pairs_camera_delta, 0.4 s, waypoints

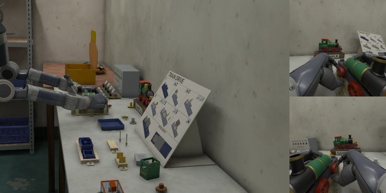R -235 45 1860, 3 40 92, 90 -40 14, 20, tips 15 23 124, 16 71 125, 6 45 64, -10 43 56, -21 41 51. L -253 32 1920, 42 74 -53, -90 41 -14, 21, tips 15 -22 124, 16 -72 125, 7 -44 66, -10 -42 58, -22 -41 53. Base. Camera 517, 5 -97 -22

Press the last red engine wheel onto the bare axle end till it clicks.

R: position x=-6 y=-2 z=+11 rotation rx=+2.0 ry=+5.4 rz=+1.5 grip=-16 thumb thumb_x=+5 thumb_y=+43 thumb_z=-19 index index_x=+6 index_y=-41 index_z=-19 middle middle_x=+0 middle_y=+0 middle_z=-1 ring ring_x=+0 ring_y=+0 ring_z=-1 little little_x=+0 little_y=+0 little_z=-1 | L: position x=+1 y=+3 z=-12 rotation rx=-1.7 ry=-4.9 rz=-1.6 grip=-15 thumb thumb_x=+3 thumb_y=-31 thumb_z=-10 index index_x=+4 index_y=+29 index_z=-10 middle middle_x=+0 middle_y=-1 middle_z=-2 ring ring_x=+0 ring_y=-1 ring_z=-2 little little_x=+0 little_y=-1 little_z=-1 | base forward=+0 left=+0 turn_left=+0.0
